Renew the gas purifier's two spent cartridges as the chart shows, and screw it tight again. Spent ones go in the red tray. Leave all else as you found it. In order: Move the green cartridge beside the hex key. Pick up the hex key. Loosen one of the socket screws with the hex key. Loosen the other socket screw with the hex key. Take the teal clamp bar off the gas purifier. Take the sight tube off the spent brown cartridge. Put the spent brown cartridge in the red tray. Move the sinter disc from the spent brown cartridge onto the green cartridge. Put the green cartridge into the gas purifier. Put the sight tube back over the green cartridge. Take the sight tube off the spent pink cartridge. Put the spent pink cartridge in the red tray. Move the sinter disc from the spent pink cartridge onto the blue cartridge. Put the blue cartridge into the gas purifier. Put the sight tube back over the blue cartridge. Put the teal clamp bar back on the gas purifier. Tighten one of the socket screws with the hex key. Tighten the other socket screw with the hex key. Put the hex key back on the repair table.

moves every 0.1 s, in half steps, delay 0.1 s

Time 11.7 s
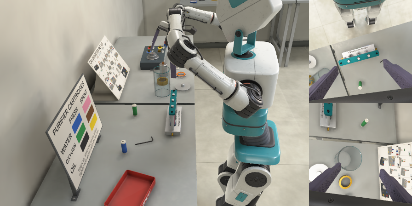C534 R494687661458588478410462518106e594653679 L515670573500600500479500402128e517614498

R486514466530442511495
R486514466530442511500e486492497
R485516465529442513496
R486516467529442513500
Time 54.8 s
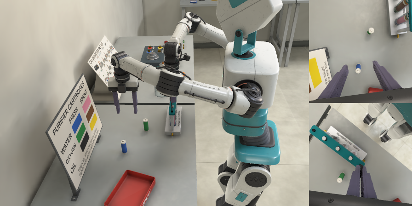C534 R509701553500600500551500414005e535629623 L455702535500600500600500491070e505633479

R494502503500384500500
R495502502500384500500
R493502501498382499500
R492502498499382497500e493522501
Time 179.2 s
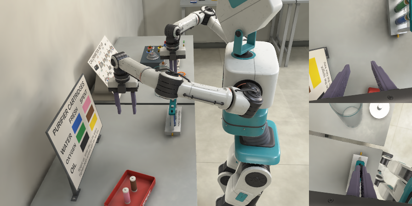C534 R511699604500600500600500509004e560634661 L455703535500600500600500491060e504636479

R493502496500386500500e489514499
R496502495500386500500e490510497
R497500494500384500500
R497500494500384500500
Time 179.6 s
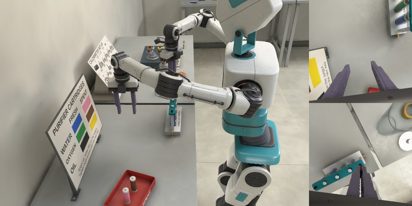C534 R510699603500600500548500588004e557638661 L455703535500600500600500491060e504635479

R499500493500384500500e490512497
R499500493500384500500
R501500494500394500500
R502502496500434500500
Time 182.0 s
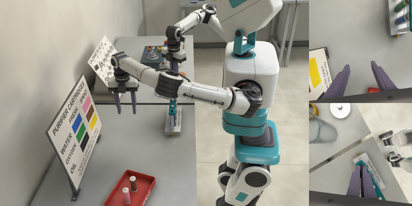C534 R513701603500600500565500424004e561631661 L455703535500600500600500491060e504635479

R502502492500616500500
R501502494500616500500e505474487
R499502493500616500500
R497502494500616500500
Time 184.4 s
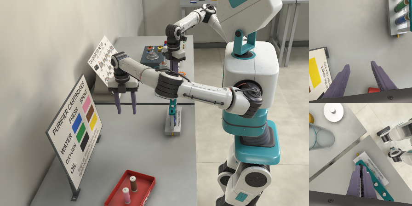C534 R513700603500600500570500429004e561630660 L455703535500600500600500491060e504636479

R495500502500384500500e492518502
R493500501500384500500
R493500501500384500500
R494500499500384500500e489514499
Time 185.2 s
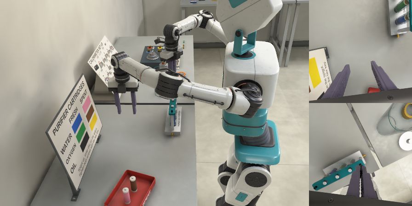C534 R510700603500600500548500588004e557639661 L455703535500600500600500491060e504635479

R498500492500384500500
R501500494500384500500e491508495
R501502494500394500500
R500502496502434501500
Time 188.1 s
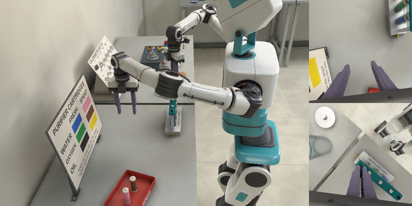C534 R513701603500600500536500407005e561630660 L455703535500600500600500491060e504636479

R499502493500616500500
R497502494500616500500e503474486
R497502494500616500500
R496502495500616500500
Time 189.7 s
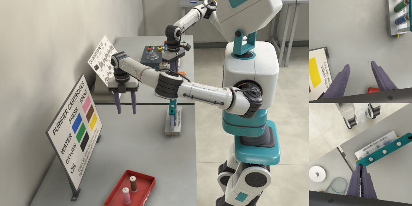C534 R513699601500600500440500420004e562624657 L455703535500600500600500491060e504636479

R501500507500386500500
R499500506500386500500
R496502507500384500500e495522509
R496502507500384500500e494518506
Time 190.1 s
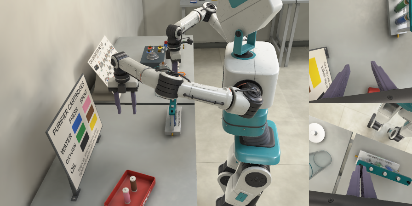C534 R513699602500600500523500403004e562629660 L455703535500600500600500491060e504636479

R495500504500386500500e493518505
R495500504500386500500
R494500503500384500500
R493500501501384498500e491516500
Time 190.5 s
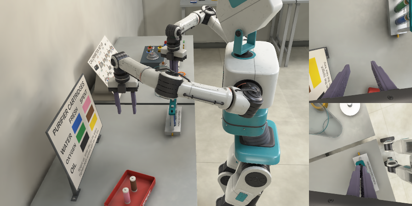C534 R512700604500600500594500465004e560635662 L455703535500600500600500491060e504635479

R494502499501384498500
R495500497500384500500
R493500496500386500500e491514500
R493500496500386500500e490510497
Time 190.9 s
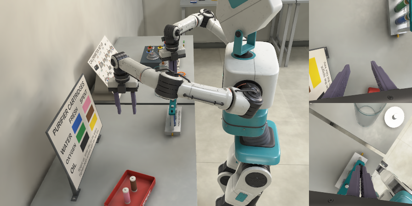C534 R511700604500600500586500550004e558639661 L455703535500600500600500491060e504636479

R497502494500384500500e490512497
R498502492500384500500
R499500493500384500500
R501500494500384500500e492512498
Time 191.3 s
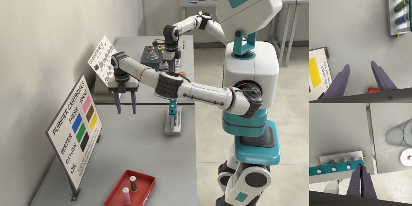C534 R510700602500600500527500596004e556641661 L455703535500600500600500491060e504636479

R501500494500394500500
R500502496500434500500
R500504500
R500506500500496500500
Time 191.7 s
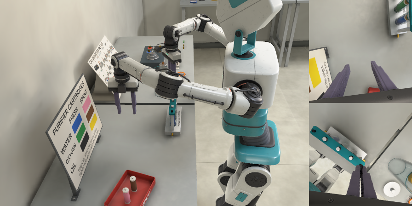C534 R510700601500600500457500590004e555644661 L455703535500600500600500491060e504636479

R500508500
R500506500
R500504500
hold
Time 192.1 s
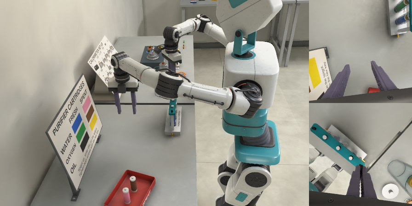C534 R510701601500600500455500589004e554644661 L455703535500600500600500491060e504636479

hold
R501502503500550500500
R499502506500598500500e508486502
R501502507500614500500
R501502507500616500500
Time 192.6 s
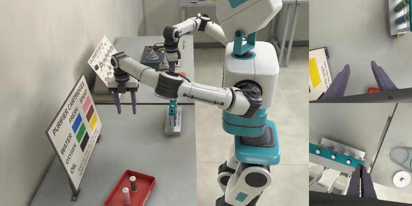C534 R510701602500600500501500600004e555643661 L455703535500600500600500491060e504636479

R503502506500616500500e510486503
R503502506500616500500
R504502505500616500500
R507502504500616500500e511484501
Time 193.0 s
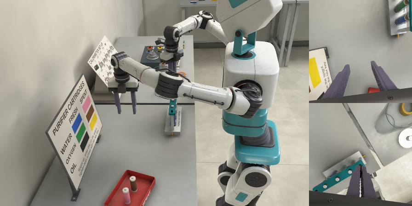C534 R511701604500600500584500554004e558639662 L455703535500600500600500491060e504636479

R508502502500616500500e511482501
R507502499500616500500e509482500
R507502499498616499500
R506502497498616499500
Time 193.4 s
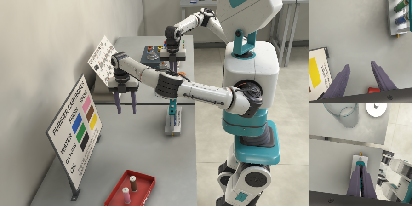C534 R512701604500600500598500480004e559636662 L455703535500600500600500491060e504635479

R505502496500616500500e507480495
R506502494500616500500
R504502493500616500500
R501502494500616500500e503478490
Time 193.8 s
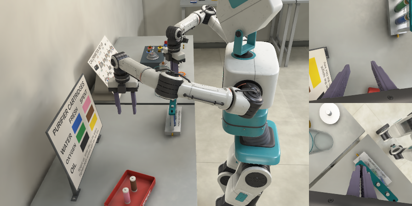C534 R513701603500600500536500407005e561632661 L455703535500600500600500491060e504636479

R499502493500616500500
R499502493500616500500
R497502494500616500500e502474488
R497502494500616500500
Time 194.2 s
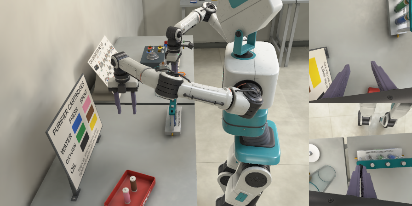C534 R513701601500600500461500408004e562628659 L455703535500600500600500491060e504636479

R496502495500616500500
R493502496500616500500e503474481
R492502498500616500500e502470479
R494502499500608500500e503474481
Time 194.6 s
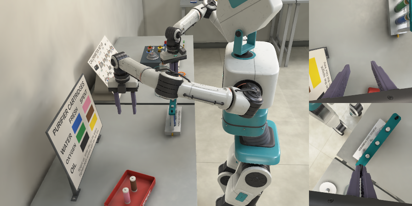C534 R512701600500600500402500483004e562620654 L455703535500600500600500491060e504636479

R496496500500564500500
R500488500500508500500
R503488499500450500500
R506494501500406500500
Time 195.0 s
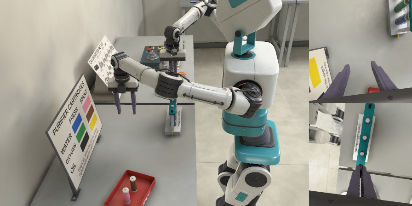C534 R512700600500600500400500494004e563619654 L455703535500600500600500491060e504636479

R507498504500388500500
R505500503500386500500
R504500505500386500500e498522512
R503500506500384500500
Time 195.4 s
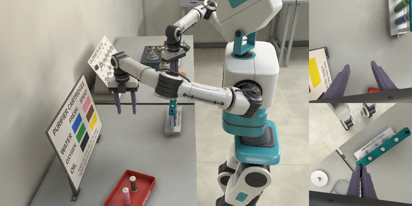C534 R513700601500600500440500420004e562625658 L455703535500600500600500491060e504636479

R502500508500384500500
R501502507500386500500e496520512
R499500506500386500500
R499500506500384500500
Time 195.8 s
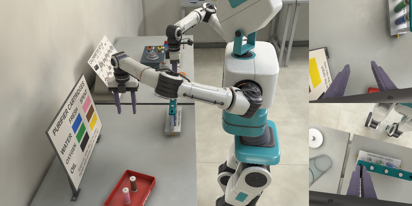C534 R513700602500600500512500401004e561629660 L455703535500600500600500491060e504635479

R497502505500384500500
R495502504500386500500e495518504
R494500503500386500500
R494498503500384500500
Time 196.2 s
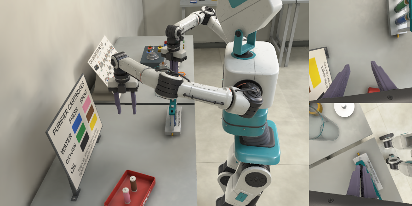C534 R513700604500600500584500446004e560634661 L455703535500600500600500491060e504636479

R492500502498384499500e493514501
R493502501501384498500
R493502496500384500500
R493500496500386500500
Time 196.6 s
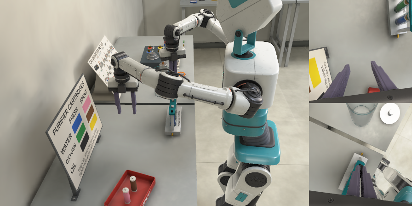C534 R511700604500600500595500531004e559638662 L455703535500600500600500491060e504636479

R495500497500386500500e490512497
R497500494500384500500
R498500492500384500500
R499500493500384500500e492512498
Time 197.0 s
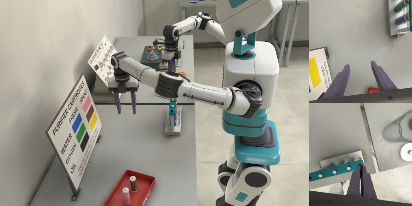C534 R510700603500600500538500593004e556641661 L455703535500600500600500491060e504636479

R499500493500384500500
R501502494500394500500
R502502496500434500500
R501504498500476500500
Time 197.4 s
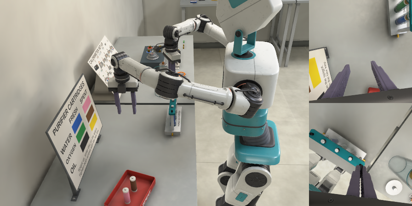C534 R510700601500600500459500591004e554644661 L455703535500600500600500491060e504636479

R500506500
R500508500
R500506500
hold
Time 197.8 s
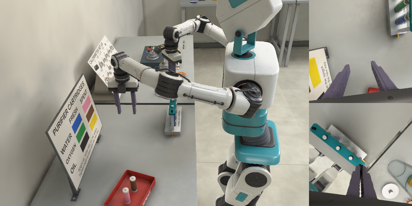C534 R510701601500600500455500589004e554645661 L455703535500600500600500491060e504636479

R500502500
hold
R500502500500508500500
R499502502500548500500e504488500
R499502506500590500500
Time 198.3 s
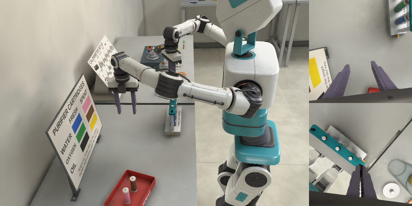C534 R510701601500600500462500592004e554645661 L455703535500600500600500491060e504636479

R501502507500610500500
R501502507500614500500
R503502506500614500500e510484503
R504502505500614500500
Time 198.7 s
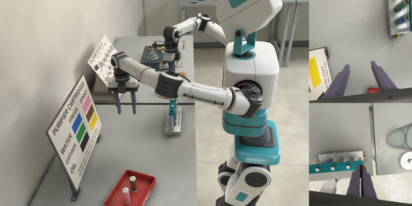C534 R510701603500600500542500591004e556643661 L455703535500600500600500491060e504636479

R504502505500614500500
R505502503500614500500e510488503
R506502501500612500500
R506502501500612500500e511482501
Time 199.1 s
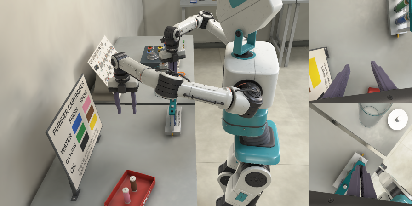C534 R511702604500600500596500527004e558640662 L455703535500600500600500491060e504636479

R507502499498614499500
R508502498498614499500
R506502497500614500500e506482497
R505502496500614500500
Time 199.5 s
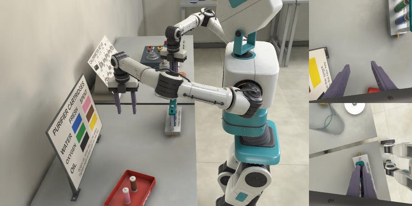C534 R513702604500600500583500444005e560636662 L455703535500600500600500491060e504636479

R504502493500614500500
R502502492500614500500e503478490
R501502494500614500500e504474488
R499502493500612500500
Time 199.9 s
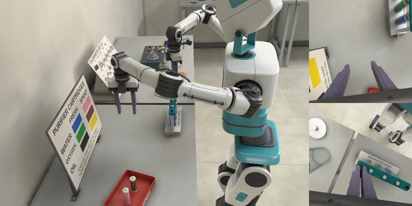C534 R513702602500600500500500400004e561630660 L455703535500600500600500491060e504636479

R498502495500612500500
R497502494500614500500
R496502495500614500500e502472483
R494502494501614498500
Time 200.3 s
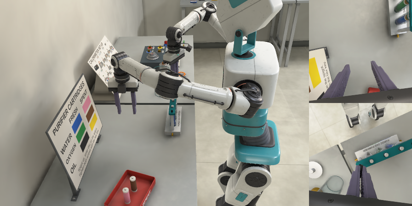C534 R513702601500600500424500435005e562626658 L455703535500600500600500491060e504636479

R493502496501614498500
R494502499500612500500
R496502500500600500500
R495502502501580498500
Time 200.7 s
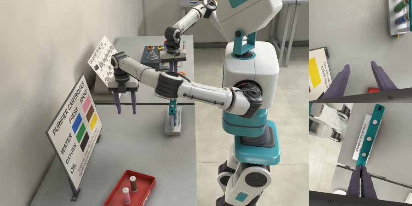C534 R511702600500600499400500509006e562621655 L455703535500600500600500491060e504636479

R497502501501548498500
hold
hold
hold
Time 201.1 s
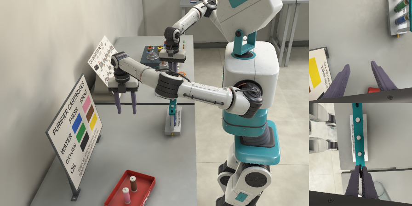C534 R511702600500600500404500528008e562620654 L455703535500600500600500491060e504636479

R502502501501468498500e498502499
R504500500501440498500
R504496500500456500500
R503488499500484500500
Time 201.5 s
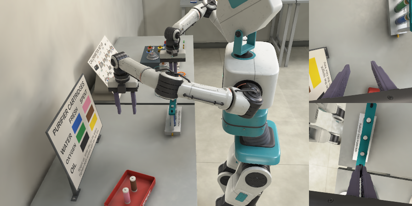C534 R512702600500600500400500501005e562621654 L455703535500600500600500491060e504636479

R500478500
R498474499500496500500
R499472497500476500500
R498468495500450500500
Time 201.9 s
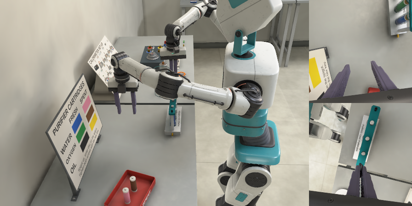C534 R512696600500600500400500491005e563620654 L455703535500600500600500491060e504636479

R498470487500422500500
R496476478500402500500
R495482470500394500500e475506487
R495488466500394500500e474506484
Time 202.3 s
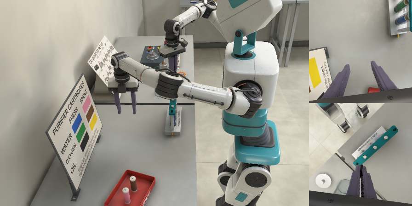C534 R511691596500600500429500429005e559622653 L455703535500600500600500491060e504635479

R495492466500394500500e472512485
R495496466500392500500e472516485
R495498463498392499500e471516482
R495498463498394499500
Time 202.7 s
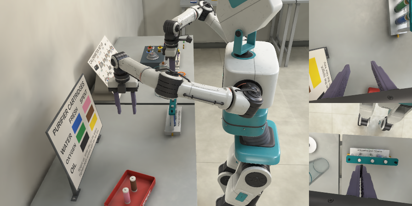C534 R510689589500600500493500400005e555624650 L455703535500600500600500491060e504635479

R495498463499394502500
R496500464499392502500
R495502466500392500500
R495504466500394500500e472516476
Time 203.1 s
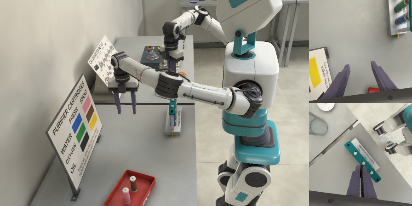C534 R509689580500600500575500434005e546629645 L455703535500600500600500491060e504636479

R495504463500394500500e475514475
R495502463500394500500e474518473
R496504464500392500500e474520473
R496504464498392499500e476520473
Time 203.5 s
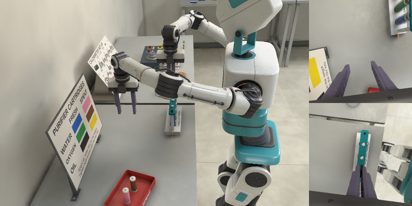C534 R508690573500600500600500499005e542632640 L455703535500600500600500491060e504636479

R494504465500394500500e475520471
R494506465500394500500e476520469
R496506464500392500500e478516468
R496506464500392500500
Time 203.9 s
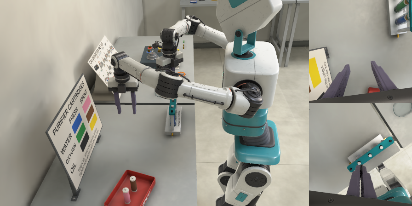C534 R507691565500600500569500572005e536636634 L455703535500600500600500491060e504635479

R495506463499392502500
R495508466500392500500
R495508466500394500500e491496470
R495506466500396500500e494490469
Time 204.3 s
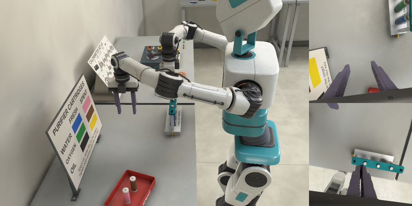C534 R506693556500600500484500599004e532640625 L455703535500600500600500491060e504636479

R496504469499408502500e492502473
R497506476499426502500e491510479
R499504486500454500500
R499500493500478500500
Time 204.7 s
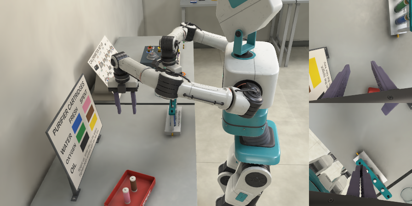C534 R506694551500600500436500577004e531641621 L455703535500600500600500491060e504636479

R499500497500492500500
hold
hold
R500500500500500500500
R502502501500496500500
